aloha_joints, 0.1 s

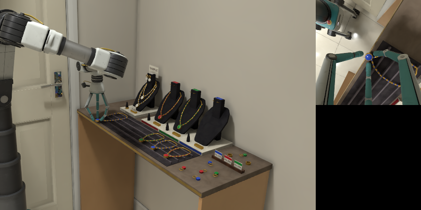R joints 67 30 -97 108 65 -80 88, 488 -39 25, 0 0 -100, 99 -11 0, 32, tips 0 -22 199, 19 11 199, -19 12 199. Torso joints 495. Base. Camera -541 -1544 722, 66 68 -32, 72 -69 4
[1.176, 0.524, -1.686, 1.892, 1.140, -1.393, 1.536, 0.18, 0.000, -0.022, 0.199, 0.019, 0.011, 0.199, -0.019, 0.012, 0.199, 0.495, 0.000, 0.000, 0.000]

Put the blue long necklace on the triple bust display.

[1.163, 0.520, -1.691, 1.880, 1.124, -1.382, 1.534, 0.18, 0.000, -0.022, 0.199, 0.019, 0.012, 0.199, -0.020, 0.012, 0.199, 0.495, 0.000, 0.000, 0.000]
